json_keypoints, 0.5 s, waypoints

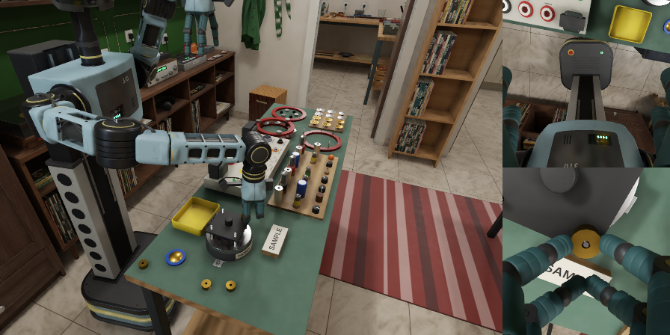R 602 -203 103, -1 0 -100, -29 96 0, 18, tips 19 -17 130, 19 17 131, -19 5 127, -19 -7 127. L 412 0 510, 0 0 -100, 0 -100 0, 112, tips 19 66 131, 19 -66 131, -19 -66 131, -19 66 131. Base. Camera 702 -811 680, -14 82 -56, 98 19 3
{"right": {"points": [602.3, -203.0, 223.2, 607.0, -220.7, 103.1, 596.2, -184.8, 103.2], "thumb": [18.5, -16.8, 130.4], "index": [18.6, 16.9, 130.8], "middle": [-18.6, 5.3, 127.3], "ring": [-18.6, -6.8, 127.2]}, "left": {"points": [412.1, -0.2, 629.9, 412.0, -65.8, 509.8, 412.0, 65.9, 510.1], "thumb": [18.6, 66.1, 131.0], "index": [18.6, -66.1, 131.0], "middle": [-18.6, -66.1, 131.0], "ring": [-18.6, 66.1, 131.0]}, "base": [0.0, 0.0, 0.000]}

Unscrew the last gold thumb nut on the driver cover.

{"right": {"points": [581.7, -189.4, 223.1, 593.3, -188.9, 103.1, 570.8, -190.6, 103.0], "thumb": [18.6, -8.4, 127.7], "index": [18.6, 3.4, 125.9], "middle": [-18.6, 3.1, 126.5], "ring": [-18.6, -4.4, 126.3]}, "left": {"points": [411.9, -0.4, 629.9, 411.9, -65.9, 509.8, 412.0, 65.8, 510.1]}}
